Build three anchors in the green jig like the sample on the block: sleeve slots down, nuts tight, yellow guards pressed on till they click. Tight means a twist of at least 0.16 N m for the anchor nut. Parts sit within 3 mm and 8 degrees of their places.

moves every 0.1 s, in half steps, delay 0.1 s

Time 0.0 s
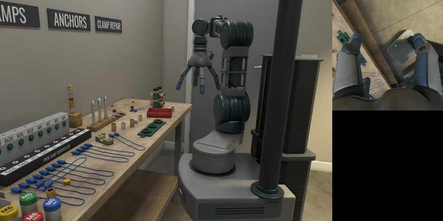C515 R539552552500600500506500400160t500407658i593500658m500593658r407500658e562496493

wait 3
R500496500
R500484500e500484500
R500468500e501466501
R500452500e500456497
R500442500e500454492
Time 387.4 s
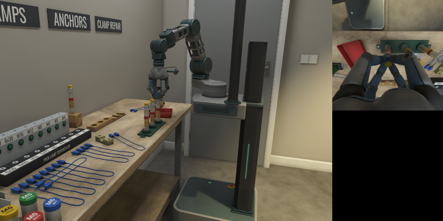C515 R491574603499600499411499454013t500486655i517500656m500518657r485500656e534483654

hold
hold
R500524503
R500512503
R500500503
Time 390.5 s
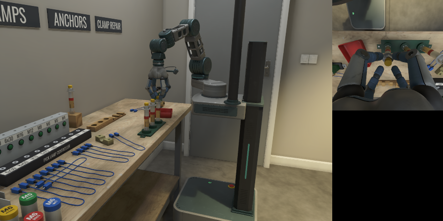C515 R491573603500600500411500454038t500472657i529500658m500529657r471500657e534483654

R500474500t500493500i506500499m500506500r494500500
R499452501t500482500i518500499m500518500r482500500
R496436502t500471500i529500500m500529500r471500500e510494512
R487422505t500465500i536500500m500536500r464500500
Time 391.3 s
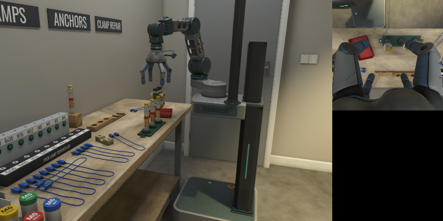C515 R487550604500600500411500454149t500414659i582500659m500582659r418500659e534480658

R486466503t500496499
R493484502t500498500r495500499
Rm500502499
hold
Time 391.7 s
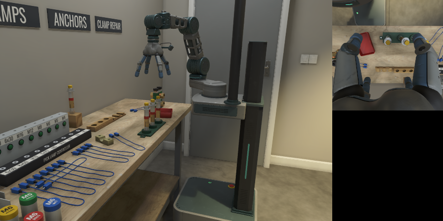C515 R484544605500600500411500454160t500406657i593500658m500593658r406500658e533480658

hold
hold
hold
hold
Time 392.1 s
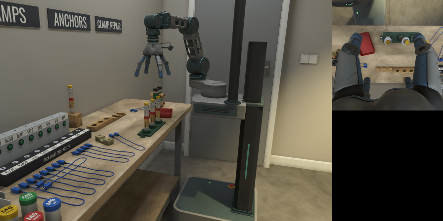C515 R484544605500600500411500454160t500406657i593500658m500593657r406500658e533480658

hold
hold
hold
hold
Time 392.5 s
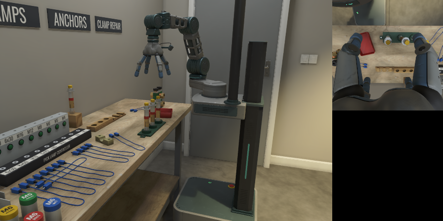C515 R484544605500600500411500454160t500406657i593500658m500593657r406500658e533480658

done
